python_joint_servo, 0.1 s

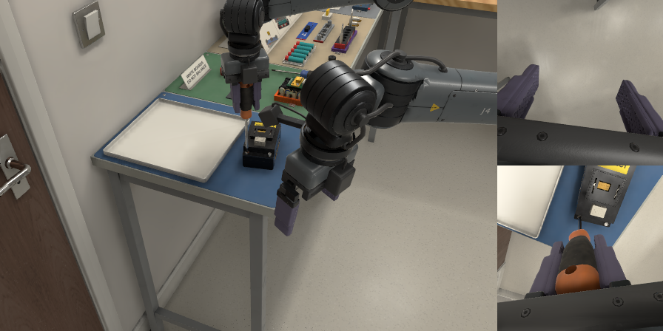R joints 19 3 11 71 -70 -91 -31, 495 -263 182, -1 -1 -100, -100 1 1, 35. L joints 12 -5 -12 90 30 -100 101, 501 145 250, 5 -14 -99, -89 -46 2, 94. Torso joints 768. Base. Camera 704 599 742, -18 -74 -64, -97 25 -1
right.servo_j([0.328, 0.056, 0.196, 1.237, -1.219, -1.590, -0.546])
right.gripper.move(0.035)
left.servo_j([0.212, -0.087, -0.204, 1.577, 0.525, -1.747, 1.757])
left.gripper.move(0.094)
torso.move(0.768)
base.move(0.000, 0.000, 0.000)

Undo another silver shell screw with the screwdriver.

right.servo_j([0.324, 0.063, 0.184, 1.239, -1.218, -1.580, -1.014])
right.gripper.move(0.000)
left.servo_j([0.212, -0.087, -0.205, 1.578, 0.525, -1.748, 1.758])
